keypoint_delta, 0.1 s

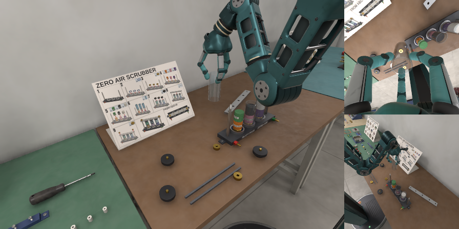R 143 259 655, -1 100 0, 90 1 -44, 42, tips 0 -30 152, 25 15 152, -25 15 152. Base. Camera 1336, -4 53 84, 100 8 0

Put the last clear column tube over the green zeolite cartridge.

R523494505520501501484500500t500509497i485492494m514491494 B500500500
